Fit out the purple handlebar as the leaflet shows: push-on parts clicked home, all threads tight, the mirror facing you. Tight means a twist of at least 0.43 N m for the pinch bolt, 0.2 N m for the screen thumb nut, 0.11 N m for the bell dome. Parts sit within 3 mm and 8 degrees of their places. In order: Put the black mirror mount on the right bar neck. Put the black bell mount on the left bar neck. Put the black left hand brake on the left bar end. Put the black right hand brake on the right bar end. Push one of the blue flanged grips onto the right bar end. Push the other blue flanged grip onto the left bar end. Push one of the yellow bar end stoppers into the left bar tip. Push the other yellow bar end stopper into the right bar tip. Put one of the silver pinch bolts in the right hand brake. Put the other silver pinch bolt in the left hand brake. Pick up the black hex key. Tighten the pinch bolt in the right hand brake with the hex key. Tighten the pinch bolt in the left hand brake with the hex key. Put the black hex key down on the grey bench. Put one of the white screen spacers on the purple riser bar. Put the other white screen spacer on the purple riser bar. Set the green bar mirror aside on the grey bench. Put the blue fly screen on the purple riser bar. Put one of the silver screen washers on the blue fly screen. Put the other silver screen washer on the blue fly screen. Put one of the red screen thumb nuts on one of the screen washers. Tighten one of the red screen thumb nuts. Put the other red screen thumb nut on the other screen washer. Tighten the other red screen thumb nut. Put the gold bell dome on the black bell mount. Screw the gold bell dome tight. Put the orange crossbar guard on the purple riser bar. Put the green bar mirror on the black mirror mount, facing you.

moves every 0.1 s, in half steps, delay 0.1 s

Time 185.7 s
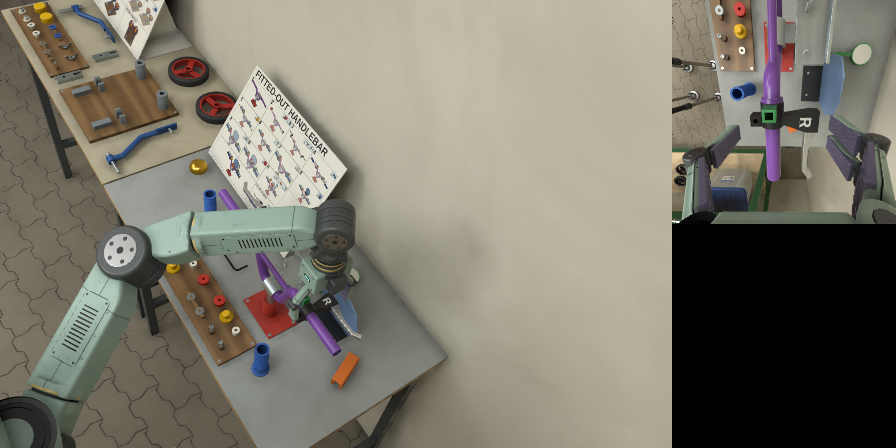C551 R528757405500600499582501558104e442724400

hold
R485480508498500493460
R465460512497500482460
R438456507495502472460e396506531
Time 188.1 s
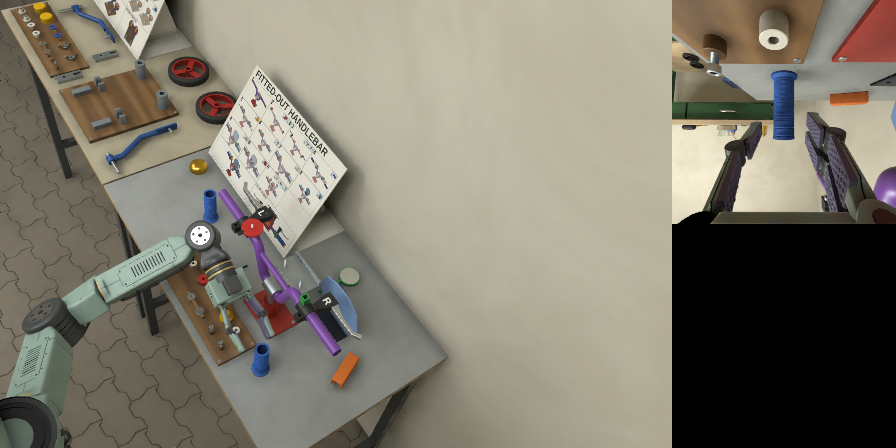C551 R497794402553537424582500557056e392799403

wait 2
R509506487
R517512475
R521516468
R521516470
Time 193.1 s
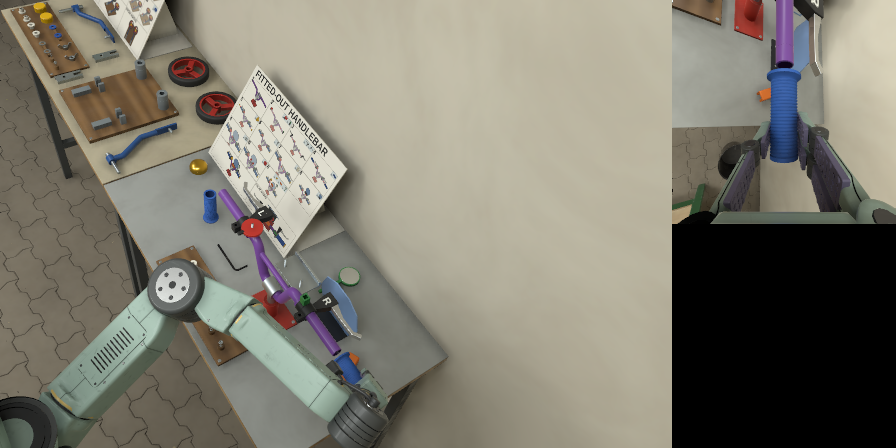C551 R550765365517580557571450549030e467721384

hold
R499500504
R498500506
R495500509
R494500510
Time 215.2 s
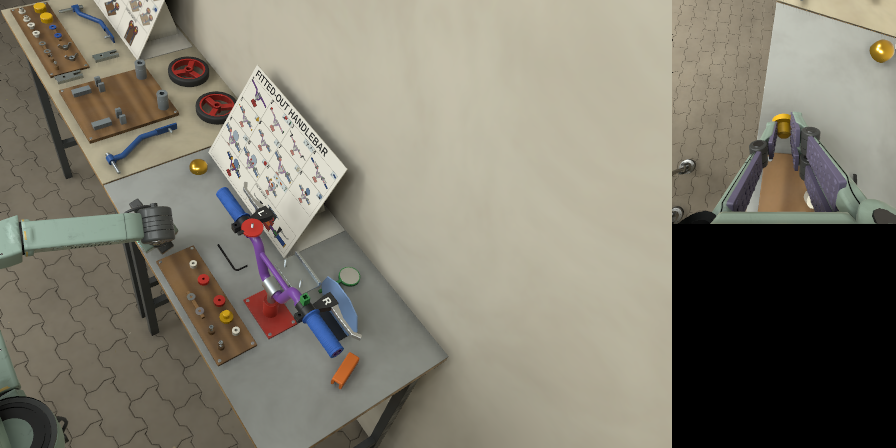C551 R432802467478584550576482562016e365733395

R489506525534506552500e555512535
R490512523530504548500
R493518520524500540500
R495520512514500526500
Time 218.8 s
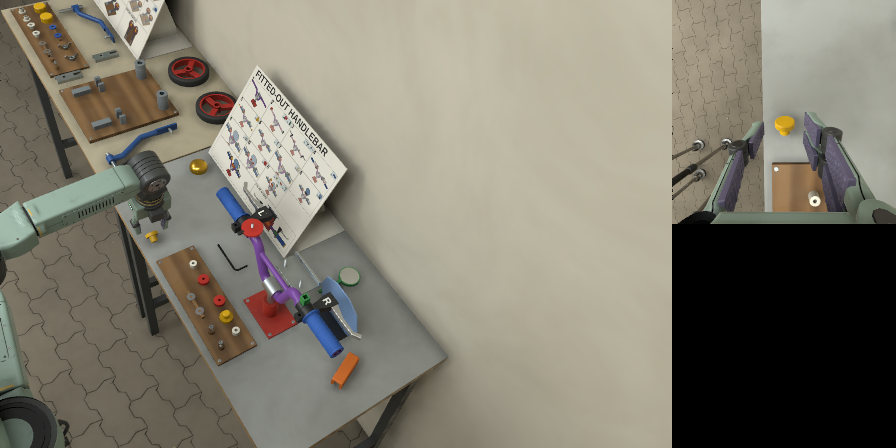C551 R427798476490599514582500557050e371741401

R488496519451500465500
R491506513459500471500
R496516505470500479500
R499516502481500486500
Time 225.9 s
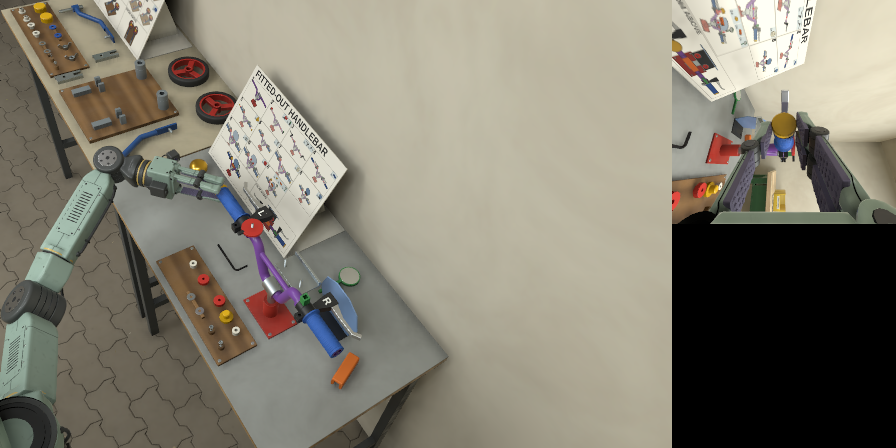C551 R467766479598500480500400500030e384786406

R528500477500512500500
R528500477
hold
R527500478502508501500
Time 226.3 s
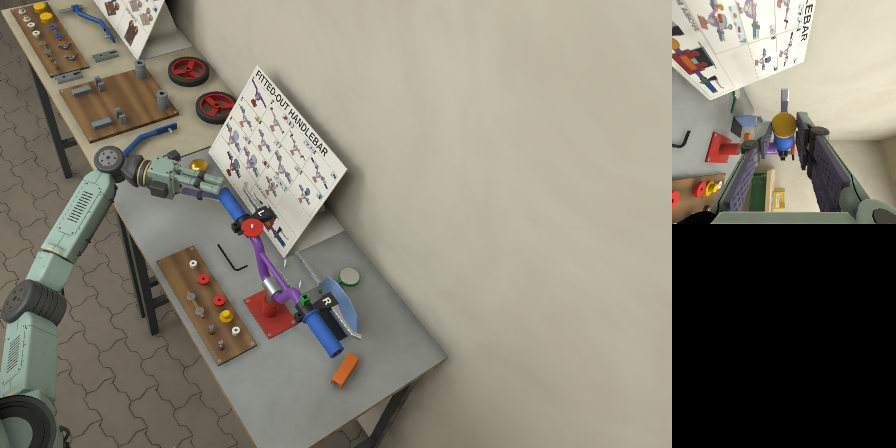C551 R467766478598499479500400501030e385786406

R528500477
hold
R527500478502508501500
R511500491502502501500
R496500505502496501500
R493500508502496501500
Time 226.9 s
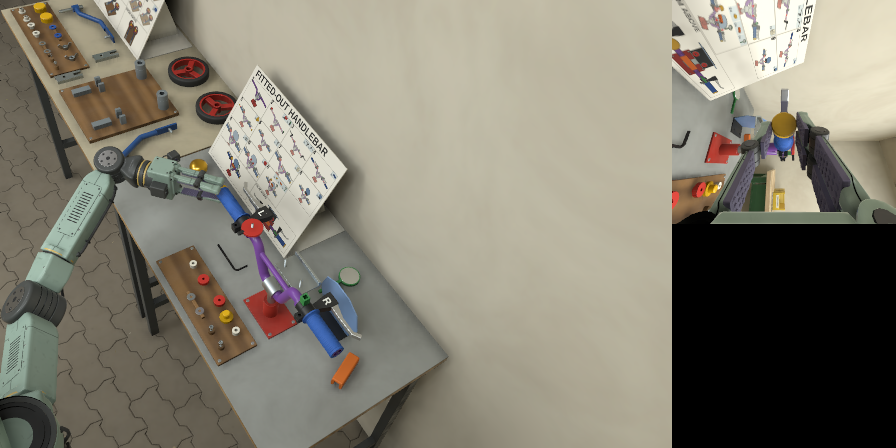C551 R467766478598499480500400501030e384786406

hold
hold
R496500505502498501512
hold
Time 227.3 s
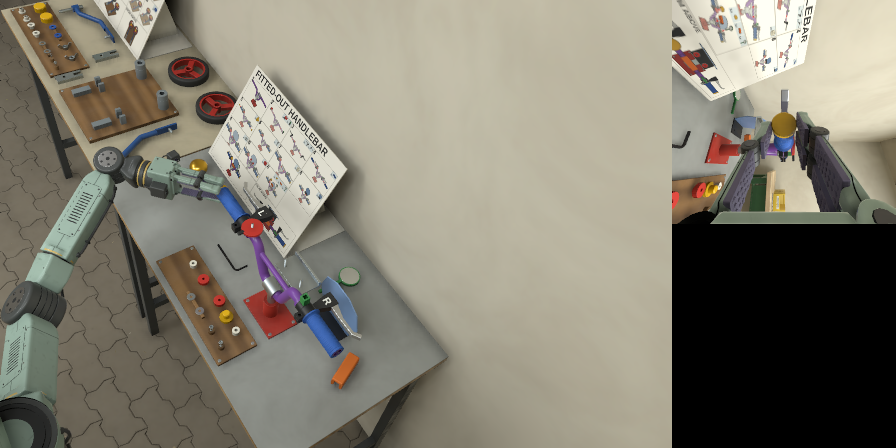C551 R467766478598500480500400500031e384786405

hold
hold
R497500500
R480502504
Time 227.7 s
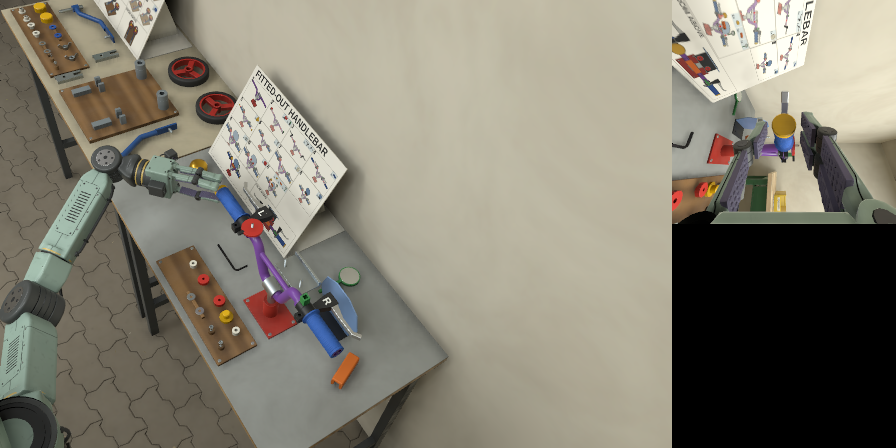C551 R466765479598500481500400500043e384786406

R465500506
R472500505
hold
R500500500
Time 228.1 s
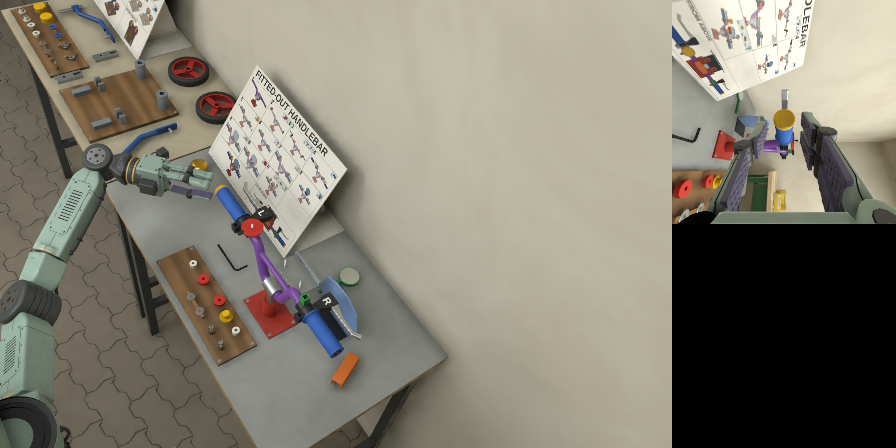C551 R460766480598500481500400500042e382785405

hold
R498500496499500502494
R490506475491504511500
R481510452483508522500
R474514429474510536500
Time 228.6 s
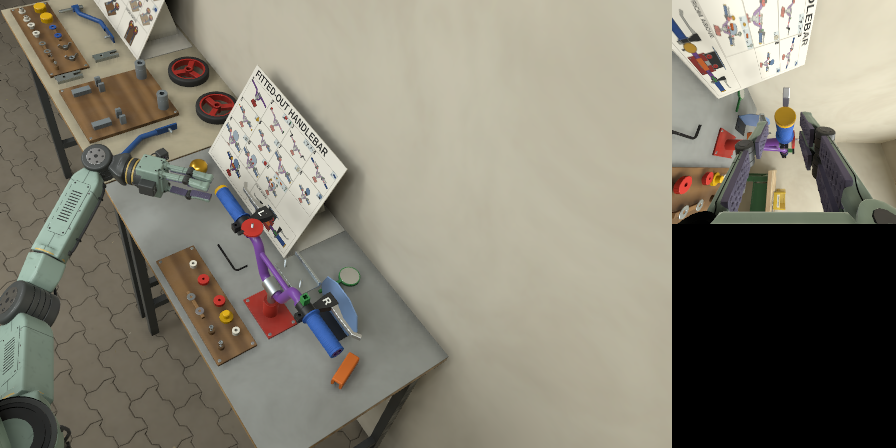C551 R460766478598503480503400503037e380786404

R474518418467512546500
R481526416464510553500
R493534420464508556500
R511542427464506559500
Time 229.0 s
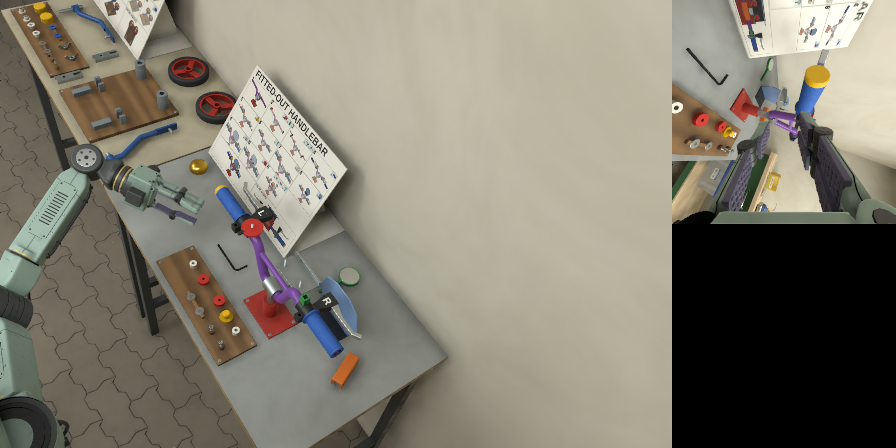C551 R455770462592527471534409523037e369782400

R524548439468504560500
R535552445470500561500
R540552445474496563500
R542552446480494562500
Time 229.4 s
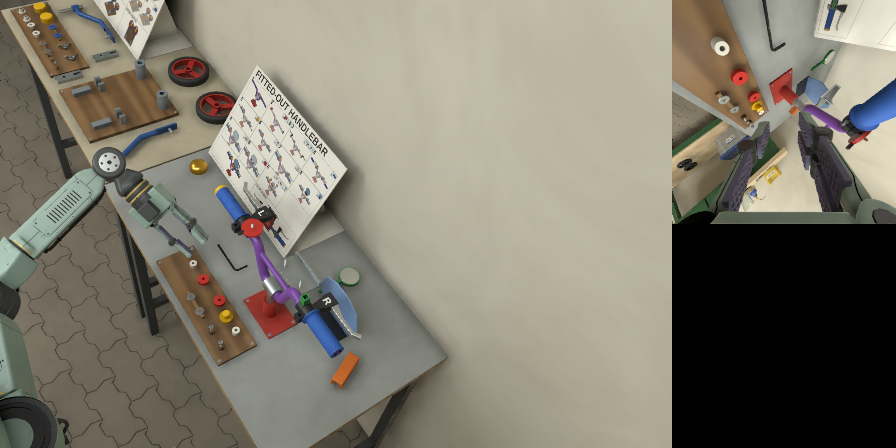C551 R459780448573555459568440541037e367771401

R543552448483492562500
R546554447487488558500
R545552449490488550500
R534544458494490537500
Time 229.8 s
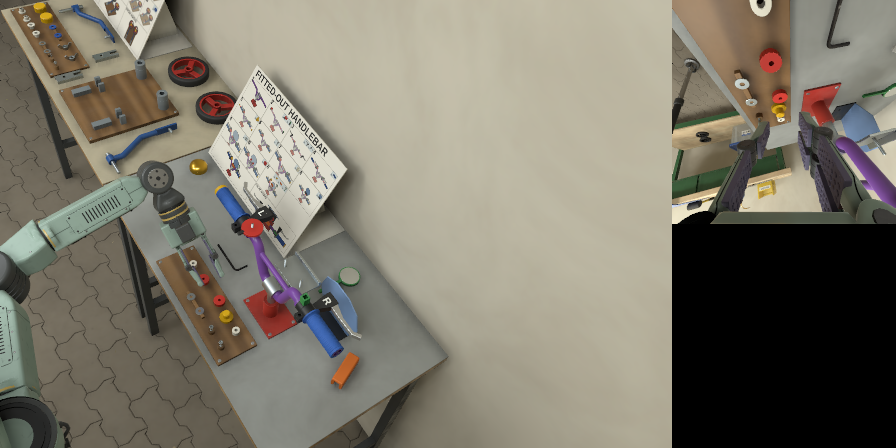C551 R469792437546576454583481552037e374760405

R525536471499494523500
R515524483501498511500
R508512491500498506500
hold
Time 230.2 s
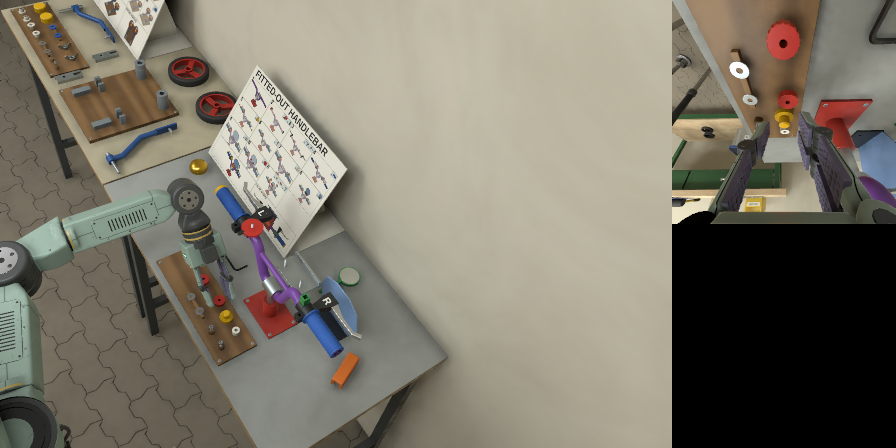C551 R475800430532583454583499556037e380756408

hold
R500500500
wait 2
R504510495
R508518488
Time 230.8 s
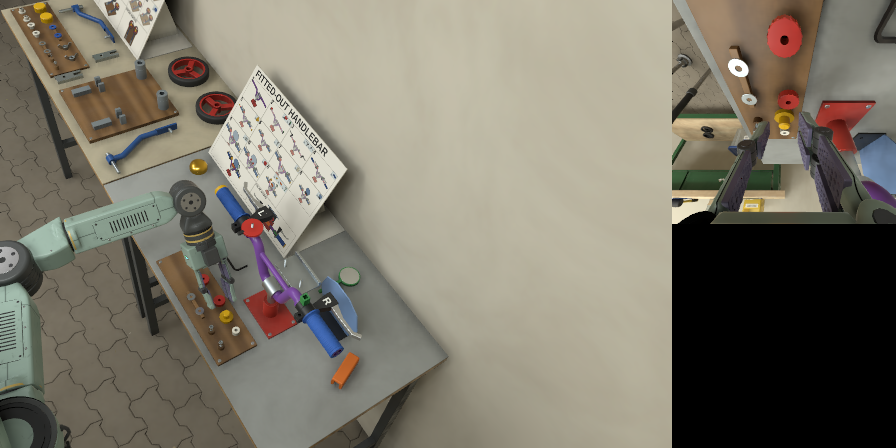C551 R475800429532583454582500557037e380756408

R510524485
R509522489
R508518491
R507514492
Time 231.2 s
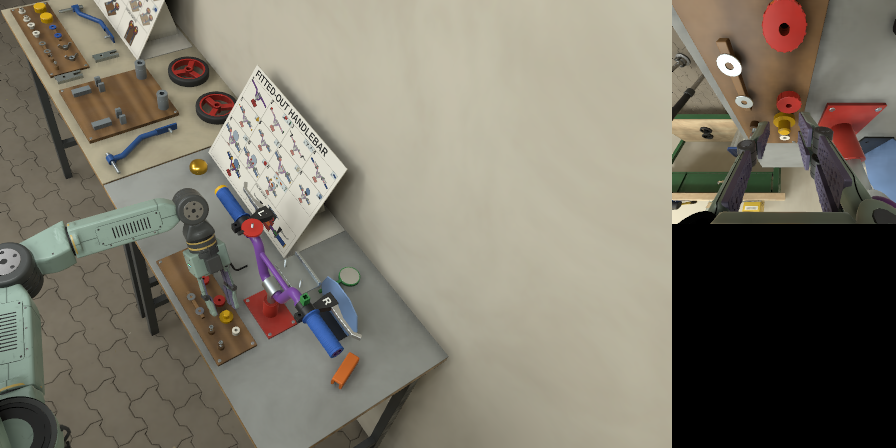C551 R477804427532583454582500557037e380758408

hold
hold
hold
R500500500500502500464
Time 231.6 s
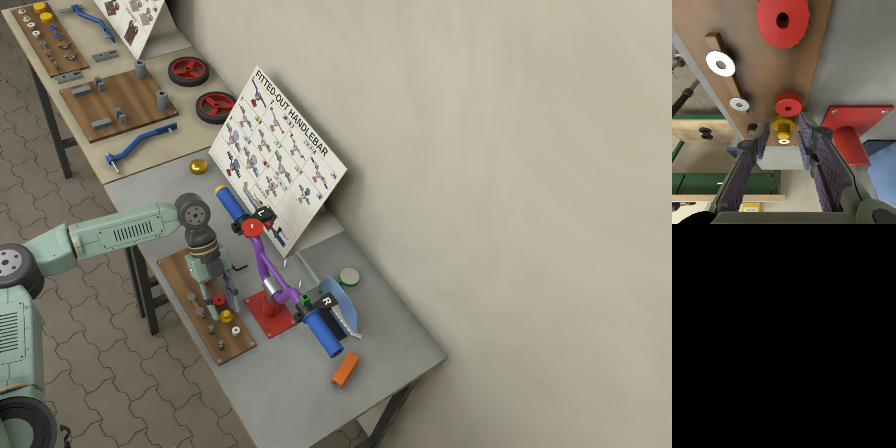C551 R478806426532583454582500557037e380759408

hold
R500500500
hold
hold
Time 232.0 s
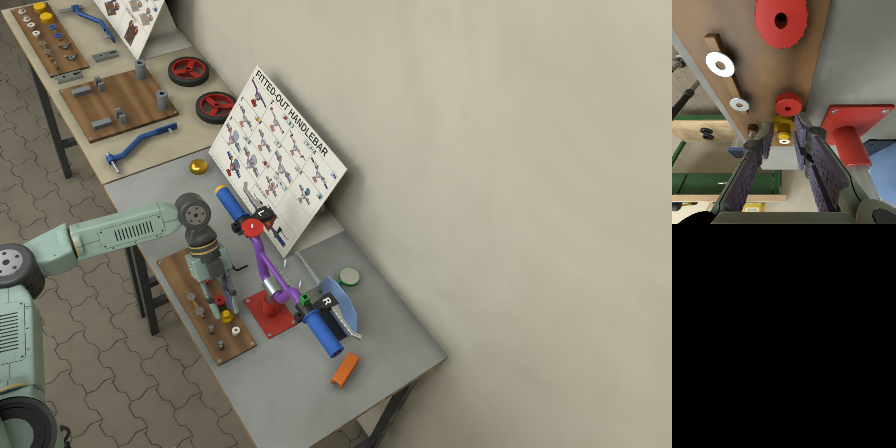C551 R478806426532583454583500556022e381759408

hold
hold
hold
hold
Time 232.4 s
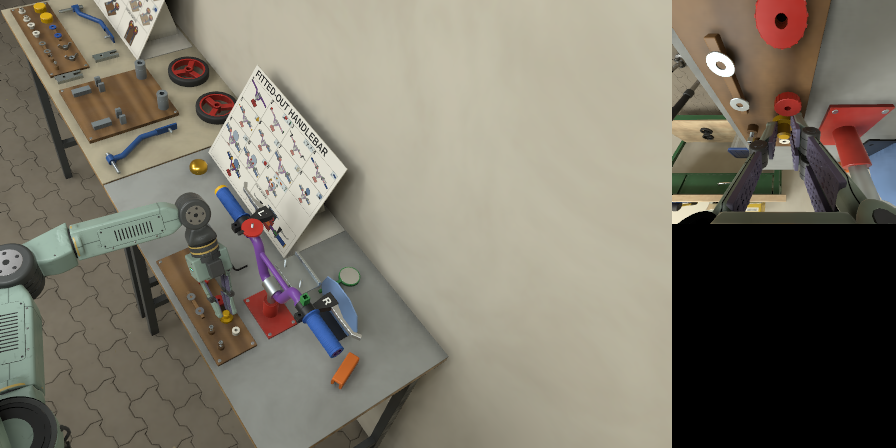C551 R478806426532583454583500556016e381759408

hold
R505480491504510490500
R513460479510522480500
R525460463516538466500
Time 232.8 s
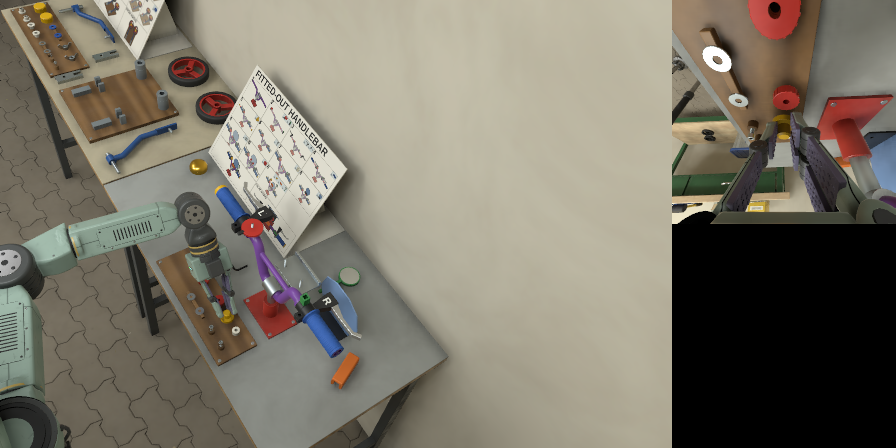C551 R479803425533582454585494552016e380759408

R532470451523550456500
R536478447529558449500
R536480447532558446500
R535486448533556447500
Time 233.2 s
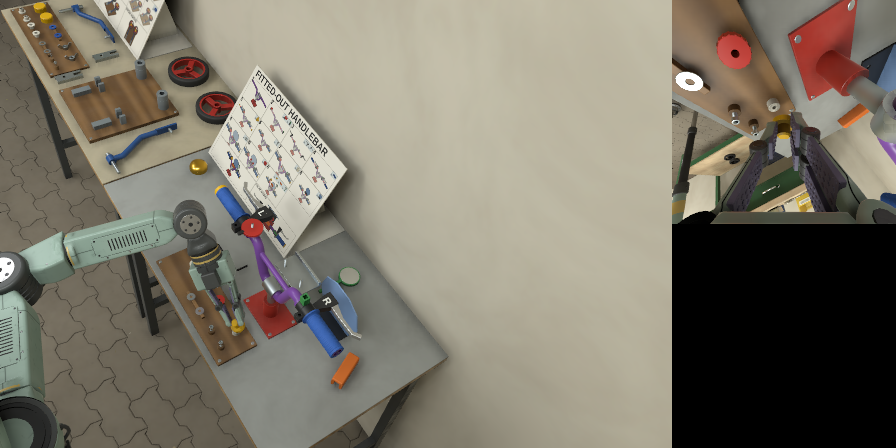C551 R485798416541579455591464519016e378764407

R534490450538556445500
R532494451542556446500e499570489
R531496453543554448500
R534500453543552448500
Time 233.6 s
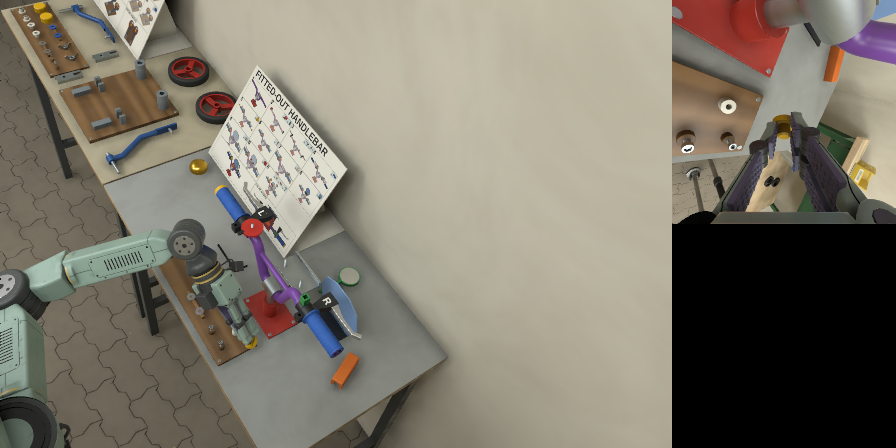C551 R493795404554572457563431463016e377777405

R534504453545550449500
R532508451551550449500
R531510453552548450500
R532514451554546451500
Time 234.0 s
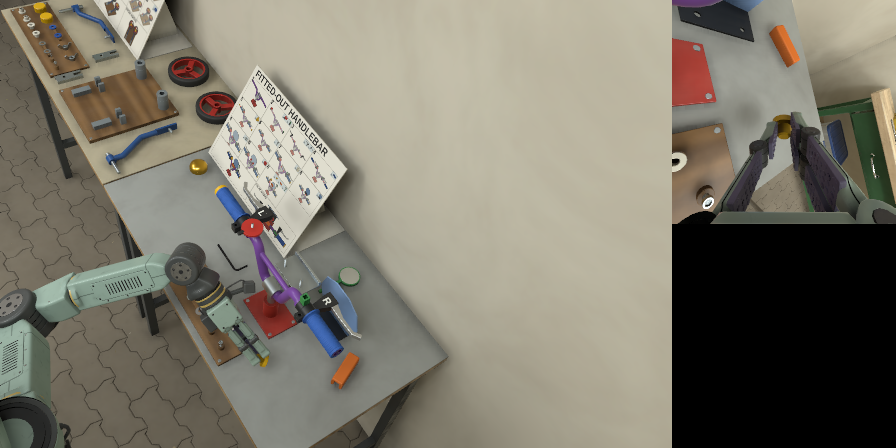C551 R500796393564565459515437424016e379791402

R534518450554544451500
R535522448555542453500
R535526448555538455500
R530528454546528463500
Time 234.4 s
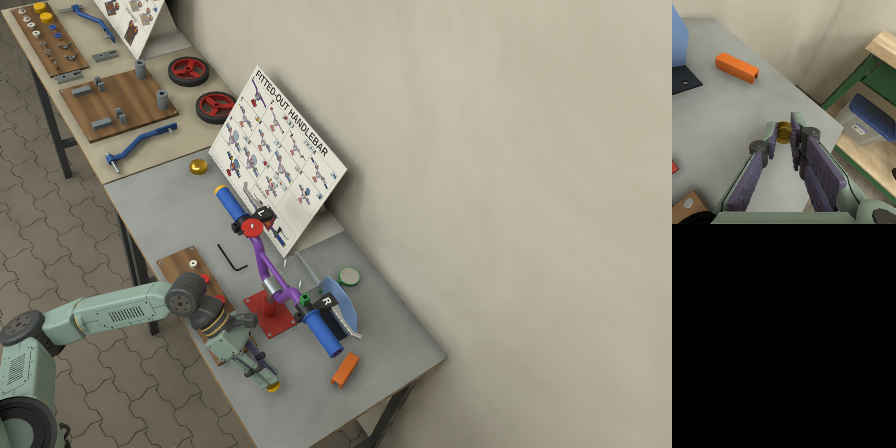C551 R507800383573557462471474408016e381804397

R523530465535520472500
R512528481519512485500
R502524494
R500516500
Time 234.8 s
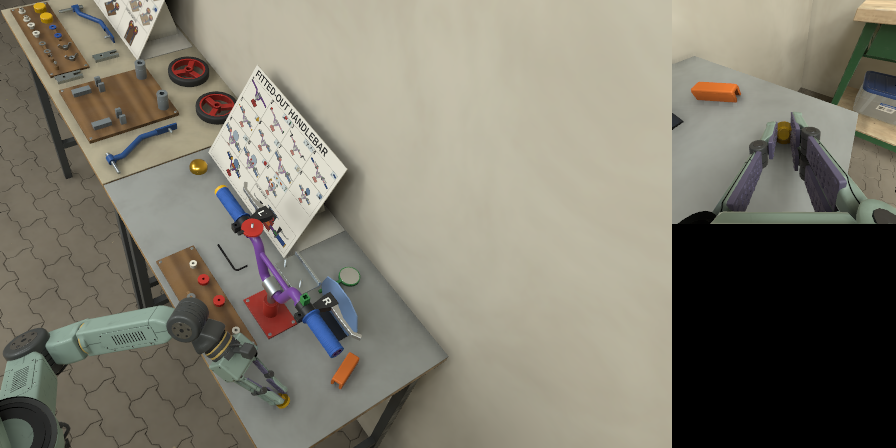C551 R511806376578552463457501410016e382813391

R500510500
hold
hold
hold
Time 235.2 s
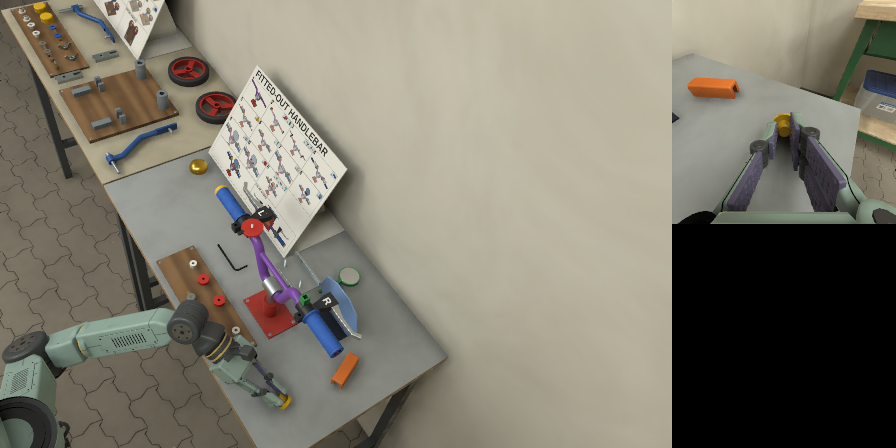C551 R511808376577552463457500410015e382814390

R500500500500500500510
R500500500500500500508
hold
hold
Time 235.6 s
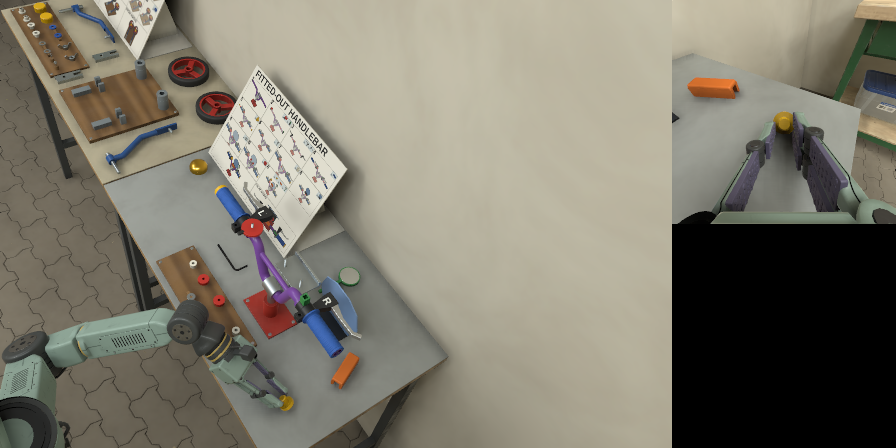C551 R511808376577552463457500410023e382814390

R497500500
R495498503
R490496505
R486492507
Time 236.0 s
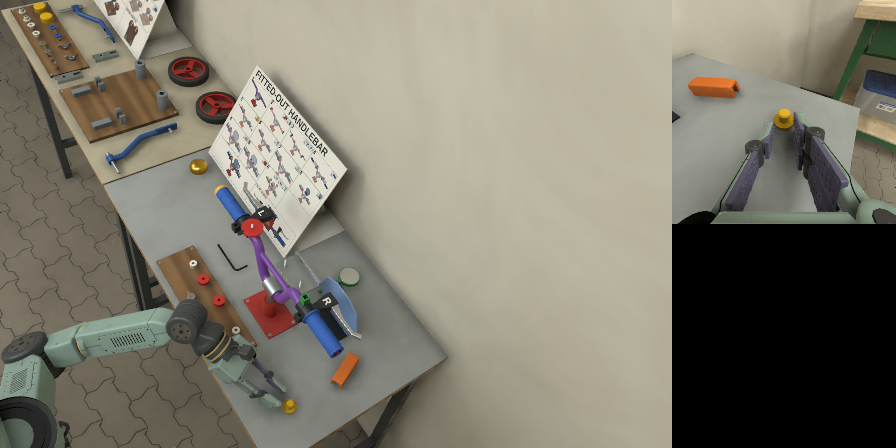C551 R511808377577552463457500410023e381814390

R483484507
R482474508
R485470508
R489472506
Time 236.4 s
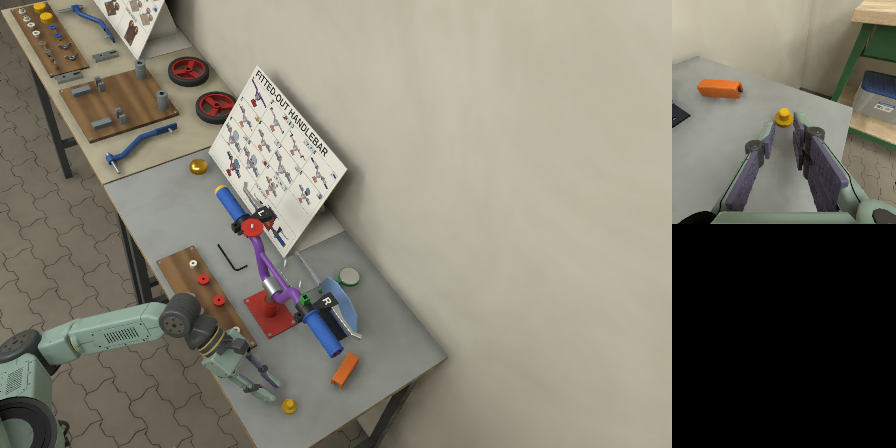C551 R507804378577552463457500410023e379812390

R495478503
hold
R500496500
hold
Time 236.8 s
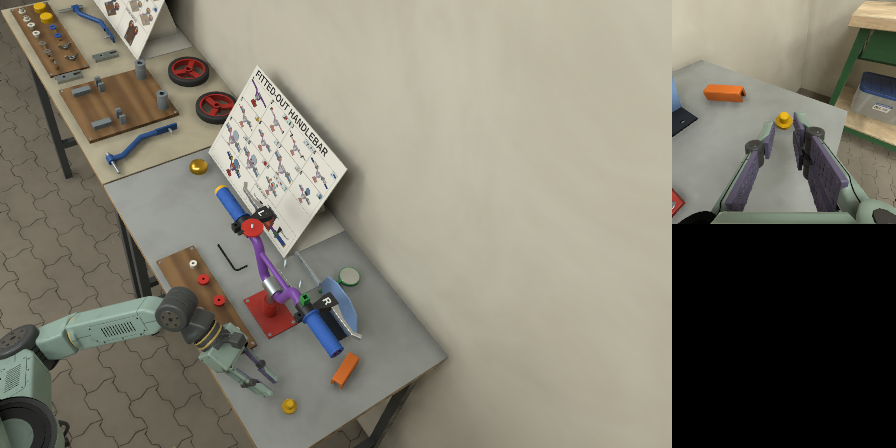C551 R506800379577552463457500410023e378810392

hold
B496502500
B486508500
B473516500
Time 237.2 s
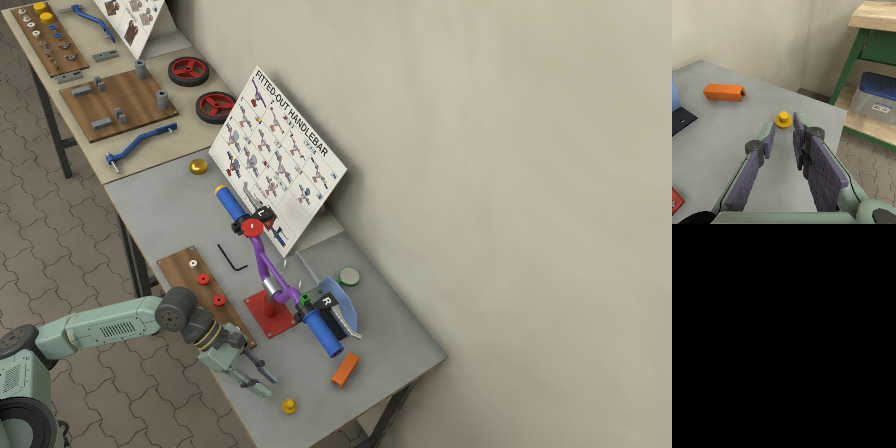C551 R505800379577552463457500410023e378810392

B462523501
B455527501
B456527500
B465521500
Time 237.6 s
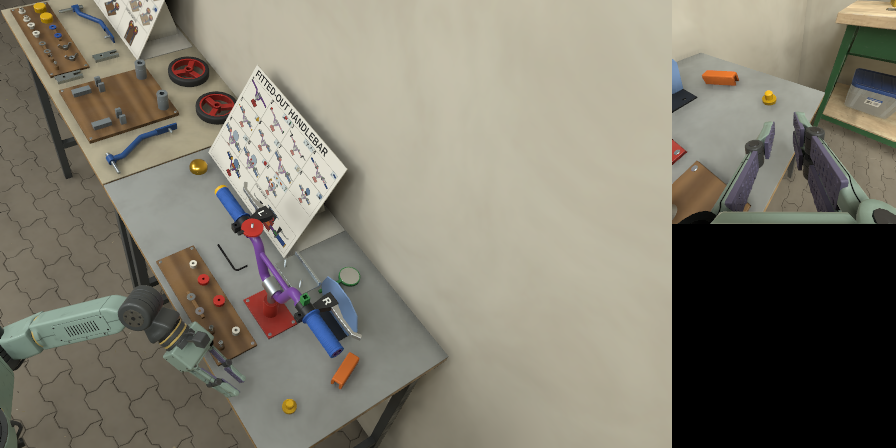C551 R485800378578552463457500410023e361810390

B478514500
R503504500
hold
hold
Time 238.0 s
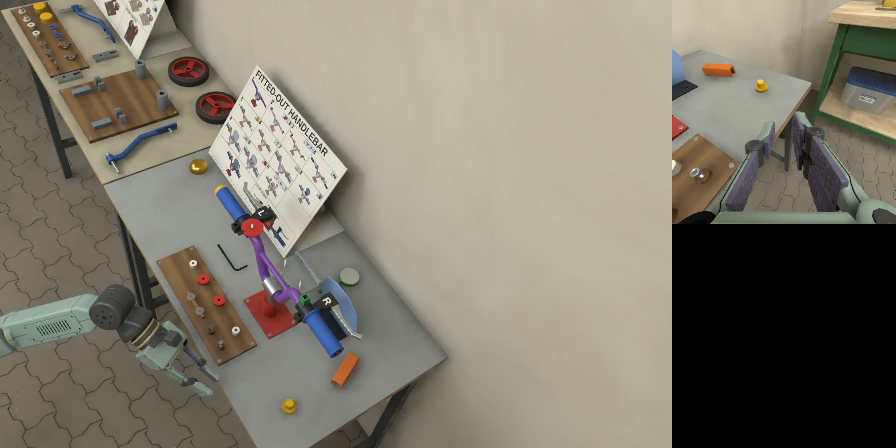C551 R475800378578551464457500410023e348810390

hold
hold
hold
R524500497507500517527
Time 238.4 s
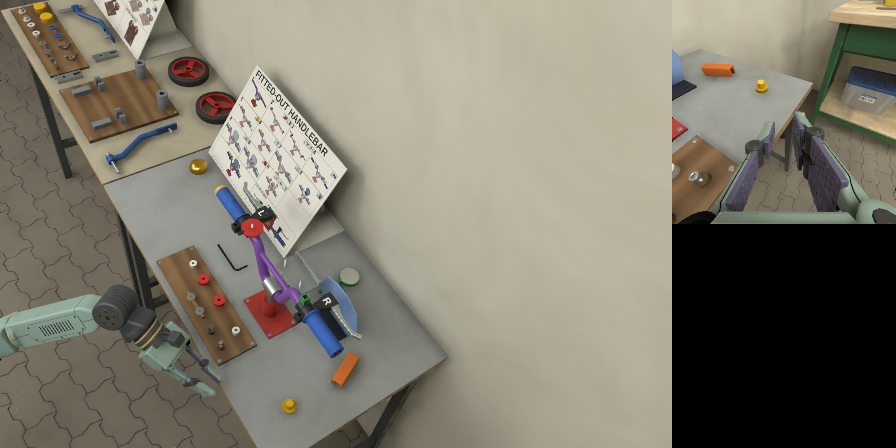C551 R476800378577552463457500410023e349810390

R548498494515500532500
R563498492521502545500
R565498493524500551500
R565496493527500554500
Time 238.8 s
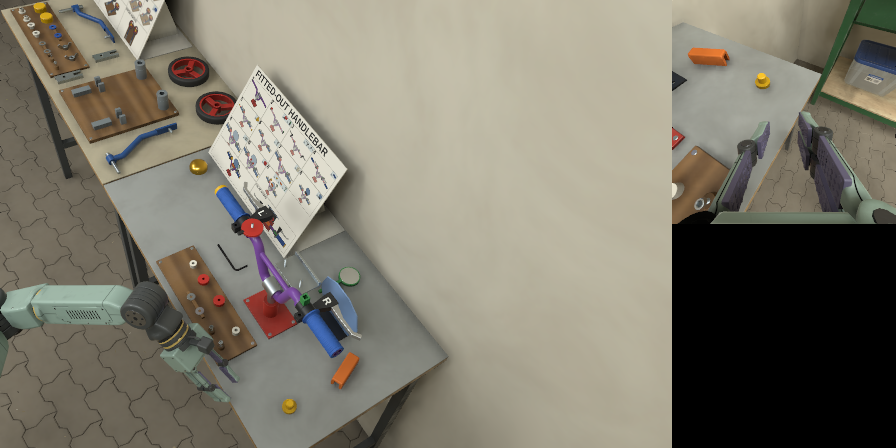C551 R486800376561573470456499410040e362794403

R559496493527500554500
R558496492528500556500
R559494493528498556500
R559494493527498554500
